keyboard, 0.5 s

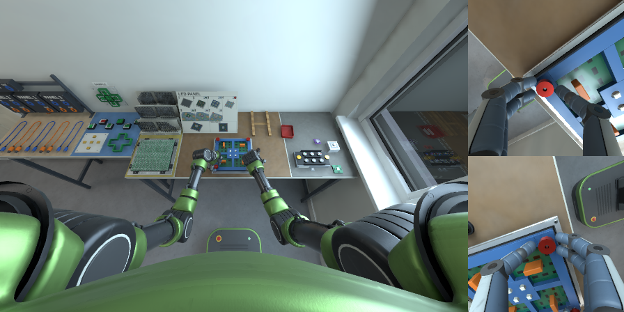R 104 913 447, 0 100 0, -25 0 -97, 30, tips 0 -24 145, 12 23 147, -12 23 147. L -116 913 447, 0 100 0, 66 0 75, 30, tips 0 24 146, 12 -23 147, -12 -23 146. Base. Head 0 60. Camera 1815, 0 87 50, 100 0 0

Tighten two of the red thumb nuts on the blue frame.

R> a2 f1 w1 k1 q18 x12 thumb 0 9 0 index 0 -5 0 middle 0 -5 0 L> a2 f1 w1 q18 x11 thumb 0 -5 0 index 0 5 0 middle 0 9 1
